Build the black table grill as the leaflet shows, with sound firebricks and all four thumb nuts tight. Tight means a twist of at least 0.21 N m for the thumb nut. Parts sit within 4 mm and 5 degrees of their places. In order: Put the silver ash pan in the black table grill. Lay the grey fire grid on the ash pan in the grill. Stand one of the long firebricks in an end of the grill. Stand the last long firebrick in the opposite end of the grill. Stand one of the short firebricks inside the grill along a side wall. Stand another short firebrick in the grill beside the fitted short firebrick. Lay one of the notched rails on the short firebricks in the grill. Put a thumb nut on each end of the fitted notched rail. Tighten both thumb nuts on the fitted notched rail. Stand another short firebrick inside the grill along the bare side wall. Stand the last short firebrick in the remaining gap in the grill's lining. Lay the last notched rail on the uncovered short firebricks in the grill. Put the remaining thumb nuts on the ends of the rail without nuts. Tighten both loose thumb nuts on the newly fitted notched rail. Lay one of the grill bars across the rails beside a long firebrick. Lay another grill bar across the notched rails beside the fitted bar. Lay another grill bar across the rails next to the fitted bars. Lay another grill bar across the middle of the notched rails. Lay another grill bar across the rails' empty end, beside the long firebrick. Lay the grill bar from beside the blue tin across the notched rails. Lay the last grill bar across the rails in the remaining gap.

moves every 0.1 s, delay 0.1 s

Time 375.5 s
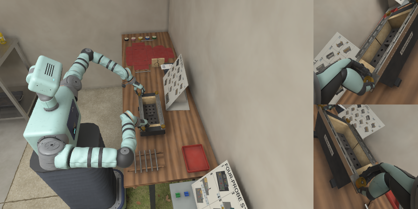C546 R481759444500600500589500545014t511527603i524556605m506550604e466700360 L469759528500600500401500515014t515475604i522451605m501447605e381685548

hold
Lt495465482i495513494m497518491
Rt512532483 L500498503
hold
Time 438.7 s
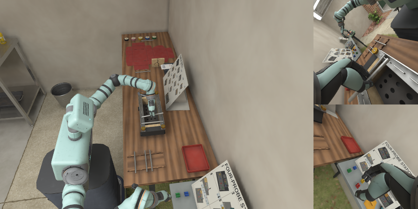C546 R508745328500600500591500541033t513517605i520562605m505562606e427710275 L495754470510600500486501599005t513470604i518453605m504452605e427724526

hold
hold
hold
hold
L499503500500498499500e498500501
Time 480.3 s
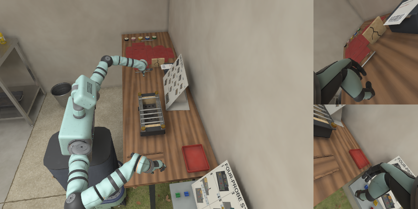C546 R502745368500600500591500541033t513517605i520562605m505562606e422710313 L471777616500600500513500401010t514477590i515444592m505464562e406711568

B501562500
B501565500
B500567500
B500569500
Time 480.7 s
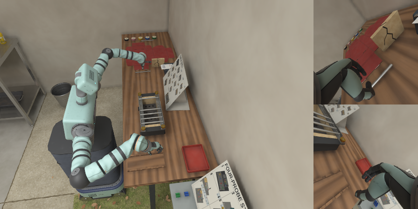C546 R499745396500600500591500541033t513517605i520562605m505562606e419710340 L468777644499600500513500401010t514477590i515444592m505464562e402711595

L498498500 B501571500
B501572500
B500573500
B500573499
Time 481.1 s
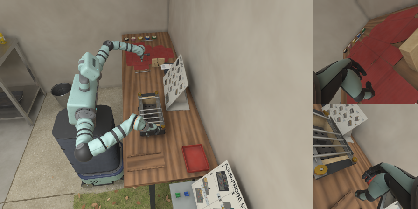C546 R495745428500600500591500541033t513517605i520562605m505562606e415710371 L464777675500600500513500401010t514477590i515444592m505464562e398711626

B501573499
B500572500
B500571500
B501571500
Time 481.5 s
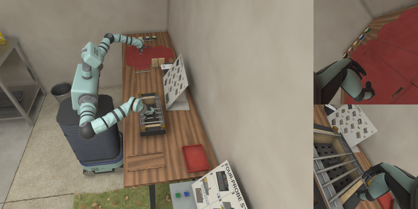C546 R491745460500600500591500541033t513517605i520562605m505562606e410710403 L460778708500600500513500401010t514477590i515444592m505464562e394711658

B501570500
B500568500
B500565500
B500563500
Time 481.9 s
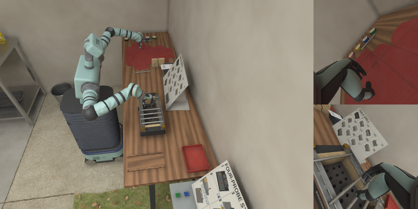C546 R487745491500600500591500541033t513517605i520562605m505562606e407710434 L456778738499600500513500401010t514477590i515444592m505464562e391711689

B500560499
B501556499
B501553500
B500550500
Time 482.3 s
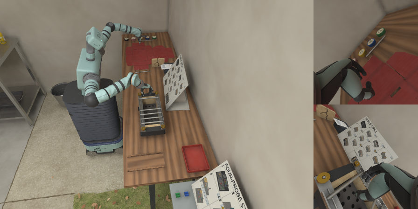C546 R483744516500600500591500540033t513517605i520562605m505562606e403710461 L453778764500600500513500401010t514477590i515444592m505464562e388711715

B500546500
B500541500
B500536500
B500532500
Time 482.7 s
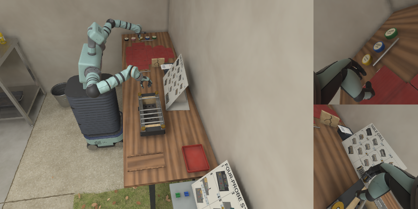C546 R481744536500600500591500540033t513517605i520562605m505562606e400710481 L451778783500600500513500401010t514477590i515444592m505464562e385711736

B500527500
B500522500
B500517500
B500511500
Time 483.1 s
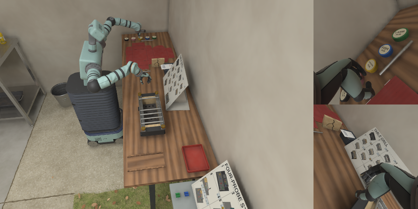C546 R480745547500600500591500540033t513517605i520562605m505562606e399710493 L449778794500600500513500401010t514477590i515444592m505464562e383711748

B500506500
hold
hold
hold
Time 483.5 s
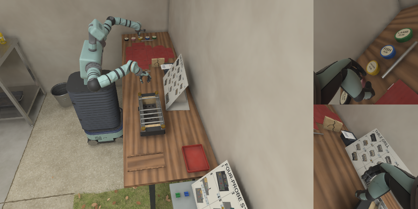C546 R479745549500600500591500540033t513517605i520562605m505562606e398710496 L449777797500600500513500401010t514477590i515444592m505464562e383711751

hold
hold
L509500502
L520503504
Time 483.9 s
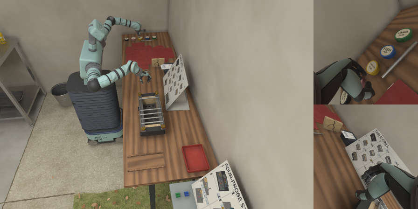C546 R479745549500600500591500540033t513517605i520562605m505562606e399710496 L450777797500600500513500401010t514477590i515444592m505464562e383711751

L529507507
L533512508
L525516506
L514516503
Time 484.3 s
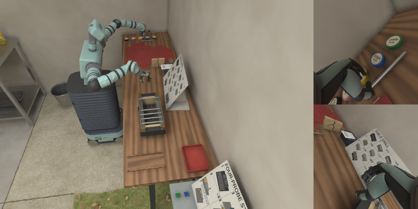C546 R480745549500600500591500540033t513517605i520562605m505562606e399710496 L462782800499600499513500401010t514477590i515444592m505464562e398716747

L505509501
hold
hold
hold
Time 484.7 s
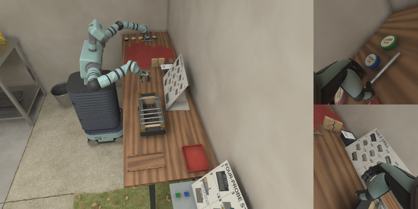C546 R479745549500600500591500540033t513517605i520562605m505562606e398710496 L465786800499600500513500401010t514477590i515444592m505464562e403720745

hold
hold
L498498500
L498498501
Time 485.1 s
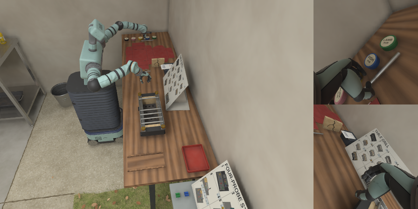C546 R480745549500600500591500540033t513517605i520562605m505562606e398710496 L465786800500600500513500401010t514477590i515444592m505464562e403720745

hold
hold
L497505501
L496513502
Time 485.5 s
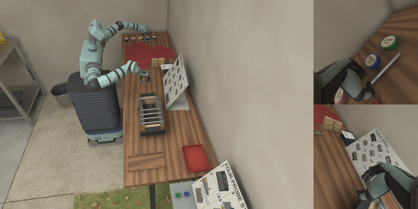C546 R479745549500600500591500540033t513517605i520562605m505562606e398710496 L465786801500600500513500401010t514477590i515444592m505464562e403720745

L496516501
L498515500
L499508500
L499501499
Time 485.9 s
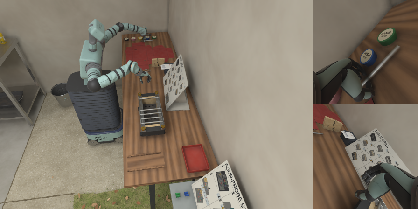C546 R479745549500600500591500540033t513517605i520562605m505562606e398710496 L464793802500600500513500401010t514477590i515445591m505464562e404724745

hold
L499501499t501498501i500502501
Lt501496501i500504501
hold
Lt500497500i500504501
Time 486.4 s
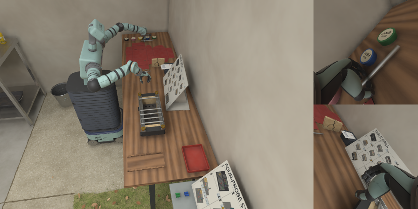C546 R479745548500600500591500540033t513517605i520562605m505562606e399710496 L464793802500600500513500401007t514475591i515447591m505464562e404724745

Lt500498500i500505501
Lt500498500
Lt500498500i500505500
Lt500498500i501505500
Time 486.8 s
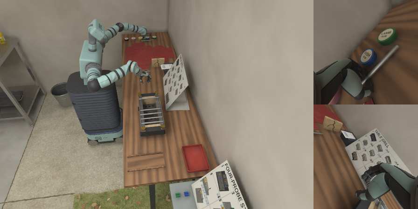C546 R479745548500600500591500540033t513517605i520562605m505562606e399710496 L464793802500600500513500401002t515472591i515451591m505464562e404724745

Lt500501500i500501500
Lt500498499i500502499m500500499
Lt501496498i501504498m500500497
Lt501495498i501504498
Lt501494498i501505498m500500497
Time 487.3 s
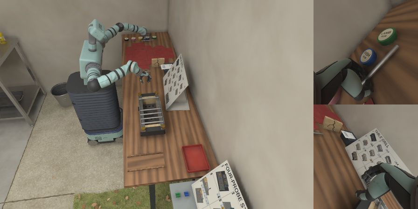C546 R479745548500600500591500540033t513517605i520562605m505562606e399710496 L464793802500600500513500401001t515472590i516453591m505464560e404724745

Lm500500497
hold
hold
L500498497i501505498m500500497
L501496494500501500500
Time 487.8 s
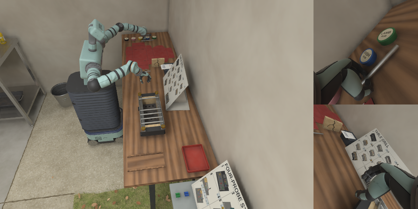C546 R479745548500600500591500540033t513517605i520562605m505562606e399710496 L464793802500600500513500401000t515471590i516453591m505464557e404724745

L503495492500503500500
L505495489500505500500
L507496489500505500500i500506498m500499498
L508497491499504500500
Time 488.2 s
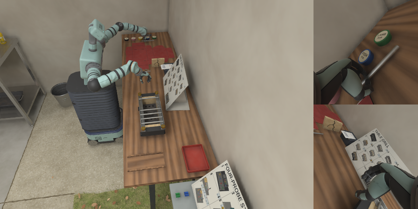C546 R480745549500600500591500540033t513517605i520562605m505562606e398710496 L466792798500600500509500400000t515471590i516453591m505464554e403722745

L510498493499504500500
L511499494500504499500
L511499495500504499500
L511498496500503500500
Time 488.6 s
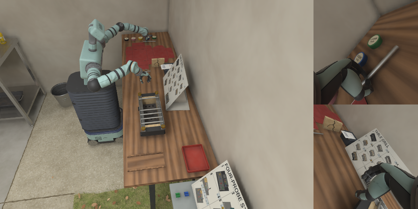C546 R479745549500600500591500540033t513517605i520562605m505562606e398710496 L471792795500600500503500400000t515471590i515453592m505463553e405723744

L508500496500502500500
L503502498
hold
hold
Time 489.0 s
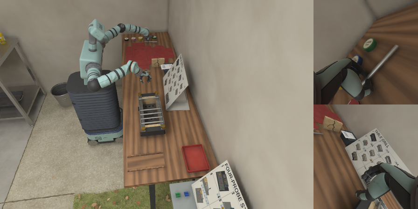C546 R479745549500600500591500540033t513517605i520562605m505562606e398710496 L475793794500600500500500400000t515471590i516454592m505463553e408725742

hold
L499500500t500495498i501504498
Lt500498499i500502499
Lt500501500i500499500
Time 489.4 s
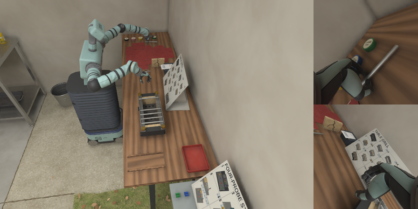C546 R479745548500600500591500540033t513517605i520562605m505562606e398710496 L475793794500600500500500400000t515471590i516454591m505463553e409725742

Li500499500
Lt500502500i499498500
Lt500503500i499497500
Lt500506501i499492501m500500502
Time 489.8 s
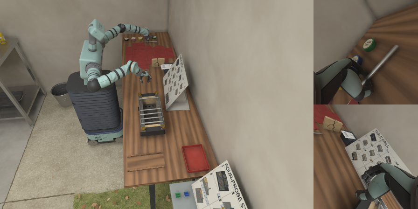C546 R479745549500600500591500540033t513517605i520562605m505562606e398710496 L475793794500600500500500400003t515473590i515452591m505463553e409725742

Lt500508501i499490500m500501505
Li499490501m500500505
Lt499505500i499492500m500500505
L498498499t499500500i500497501m500500506
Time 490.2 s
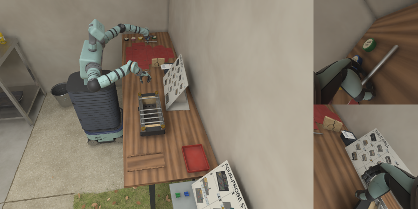C546 R479745549500600500591500540033t513517605i520562605m505562606e398710496 L475793794500600500500500400014t515479590i515443591m505463557e409725742

L499493499t500498499i500502500e503496497
L501486500t501494499i501506499m500500501
L507483500t501493498i501508498m500500497
L514486500500499500500m500500497
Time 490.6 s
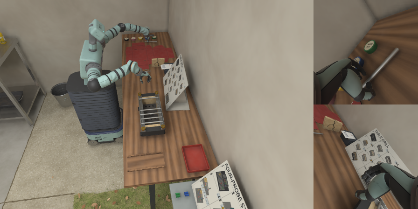C546 R479745549500600500591500540033t513517605i520562605m505562606e398710496 L476790794500600500500500400010t514477590i515445591m505463561e409724741

L517490500t499503501i499499501m500500502
L515494500501499500500t499503502i499496502
L508496500m500500503
hold
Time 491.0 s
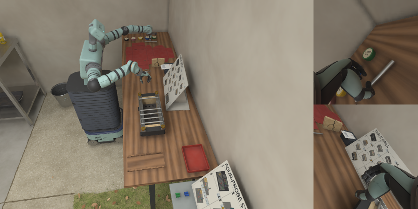C546 R480745549500600500591500540033t513517605i520562605m505562606e398710496 L483786795499600500501500400010t514477590i515445591m505463562e417729735

L498498499
hold
L498500499
L498506499
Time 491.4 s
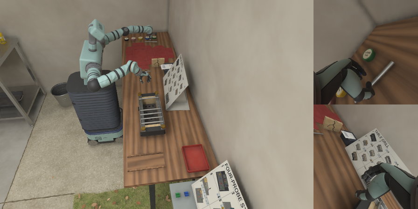C546 R479745549500600500591500540033t513517605i520562605m505562606e398710496 L483786795500600500501500400010t514477591i514444592m505463562e418731734

L498512499
L497515499
L497514499500499499500
L497508499
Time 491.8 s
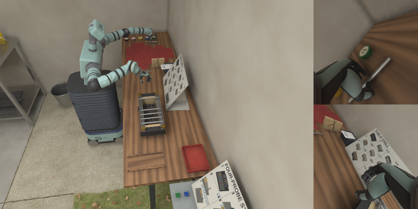C546 R480745549500600500591500540033t513517605i520562605m505562606e398710496 L483792795500600500501500400010t514477591i514444592m505463562e419734733

L498501498500500500500
Lt501495500i501504501
L498501499
Li500505500
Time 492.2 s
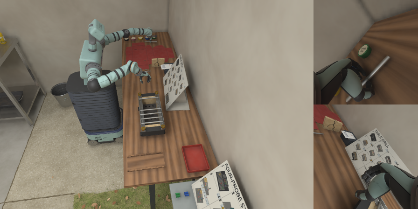C546 R479745548500600500591500540033t513517605i520562605m505562606e398710496 L483793795500600500502500400008t514475591i515446591m505463562e420736733

Lt500502500i500504500
Li500504500
Li501504501
Li500504501
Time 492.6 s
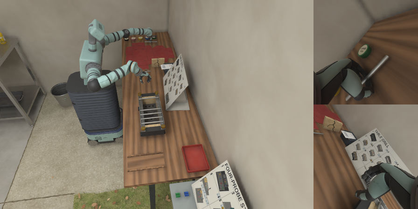C546 R479745549500600500591500540033t513517605i520562605m505562606e399710496 L483793795500600500502500400004t515474590i515451591m505463562e420736733

Li500504501
Li500504501
Li500504500
Lt500499500i500500501
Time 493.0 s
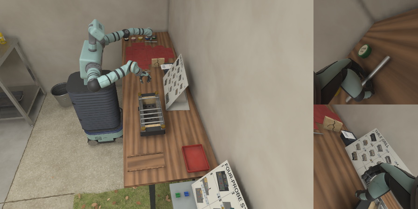C546 R479745548500600500591500540033t513517605i520562605m505562606e398710496 L483793795500600500502500400004t514475590i516455591m505463562e420736733

Lt500496499i500501499m500500499
Lt501494498i501503498m500500497
Lt501494498
Lt501494498i501506498m500500497
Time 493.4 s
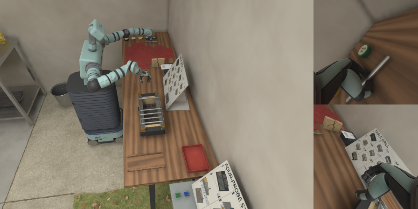C546 R479745548500600500591500540033t513517605i520562605m505562606e398710496 L483793795500600500502500400002t515474590i516455591m505463561e420736733

Lm500500497
hold
Lm500500497
hold
L498497493500501500500
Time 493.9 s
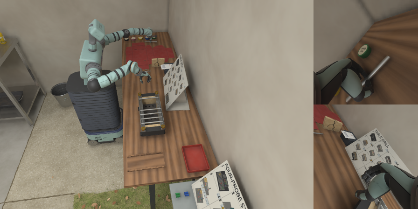C546 R479745548500600500591500540033t513517605i520562605m505562606e398710496 L483793795500600500502500400001t515473590i516456591m506463557e420736733

L499491482499503500500m500500498
L499484469499508500500
L498481456499513501500t500493498i501506497m500500498e480459511
L498480448499518501500
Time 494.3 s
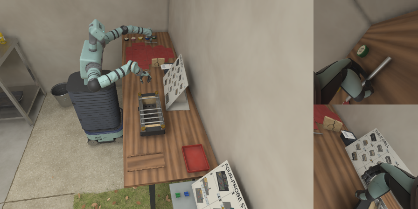C546 R480745549500600500591500540033t513517605i520562605m505562606e398710496 L483791788500600500496500400001t515473590i516456592m506463555e414725738

L498481447499523501500
L500482447498525502500t501493497i501507496m500499499
L500483448498526502500
L500482449498527502500
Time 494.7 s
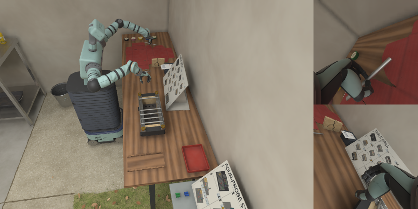C546 R479745548500600500591500540033t513517605i520562605m505562606e398710496 L483783765498600500464499407001t514473591i516456592m506463553e405712742

L500481449498527502500
L500481448498527502500e496490499
L501481448499527502500e498490497
L501480448499527502500e501492496
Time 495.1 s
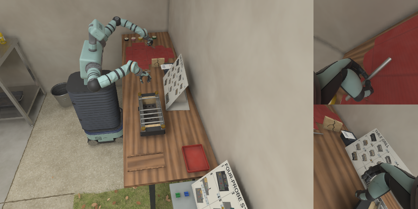C546 R479745549500600500591500540033t513517605i520562605m505562606e398710496 L484776742495600499430496429001t514473590i516456592m506462553e400707743

L500481448499528502500e503495496
L501480448499528502500e505493494
L500480449500527502500
L500480448500527501500
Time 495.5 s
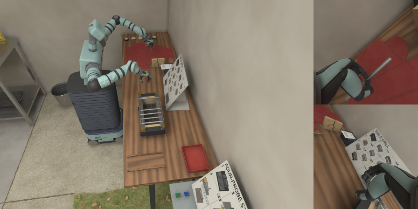C546 R480745549500600500591500540033t513517605i520562605m505562606e398710496 L485769719493600502407494463001t514473590i516456592m506462553e400704741

L500481448500527501500
L500481448500527502500
L500481448500527502500
L500482448500528501500e519494481
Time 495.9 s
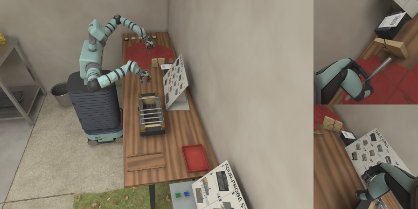C546 R479745548500600500591500540033t513517605i520562605m505562606e398710496 L485761697492599506400492503001t514473590i516456592m506462553e405701737

L500482448500528501500e520496480
L500481448501527501500
L500483448501527501500
L500484448501527500500
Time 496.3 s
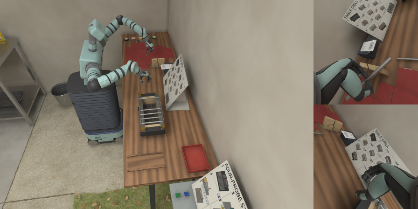C546 R479745548500600500591500540033t513517605i520562605m505562606e398710496 L486754674493599511410489543001t514473590i516456592m506462553e413699729

L500485448500527500500
L499486448500525500500
L499487448501523500500
L499489451501519500500e520502461
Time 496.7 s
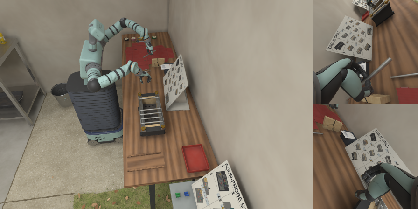C546 R480745548500600500591500540033t513517605i520562605m505562606e398710496 L486748650498599515434487574001t514473590i516456592m506462553e423701716

L499492456500514500500e515501464
L499495469500509499500
L499497488
L498498499
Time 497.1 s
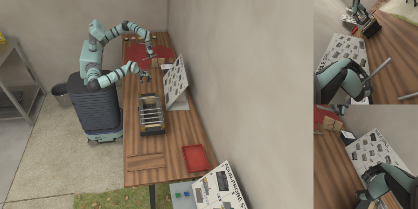C546 R480745548500600500591500540033t513517605i520562605m505562606e398710496 L487745631501599517453486587001t514473590i516456592m506462553e430701702

hold
L499498502499500500500
L499498501
hold
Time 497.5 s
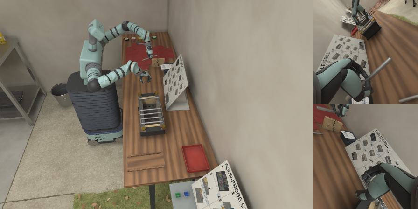C546 R479745549500600500591500540033t513517605i520562605m505562606e398710496 L487745631501599516454487588001t514473590i516456592m506462553e430702701

hold
hold
L498498503
hold
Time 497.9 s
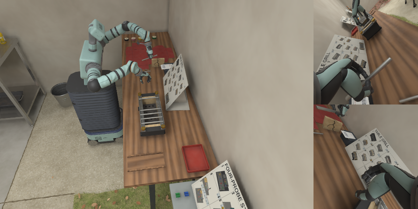C546 R479745548500600500591500540033t513517605i520562605m505562606e398710496 L487745631501599516454487588001t514473590i516456592m506462553e430702701

hold
hold
B500498498
B502489493
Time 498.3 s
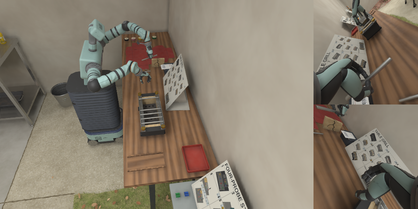C546 R479745548500600500591500540033t513517605i520562605m505562606e398710496 L487745631501599516454487588001t514473590i516456592m506462553e430702702

B503478485
Lt502494498i502508495 B504467478
B506457471
B507448465
